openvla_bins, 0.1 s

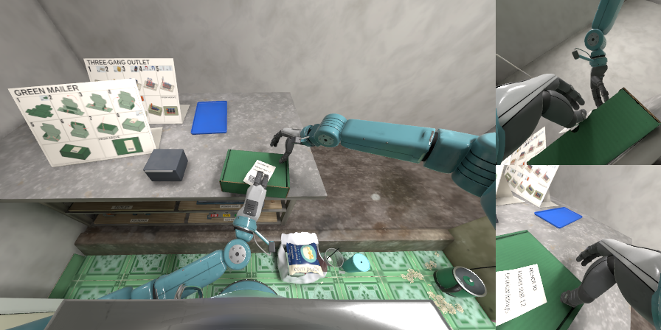R 114 -50 633, -38 64 67, -22 -77 60, 73, tips 15 4 124, 21 93 126, 4 93 125. L 49 57 542, 26 -41 88, -11 89 44, 10, tips 15 -40 121, 21 -66 126, 4 -65 126. Base. Head 0 50. Camera 1392, 0 -64 -77

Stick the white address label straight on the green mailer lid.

128 123 121 128 128 128 175 132 124 128 128 125 127 128 126 128 127 124 122 128 128 130 94 128 130 128 128 128 128 128 128 128 128 128 128 128 128
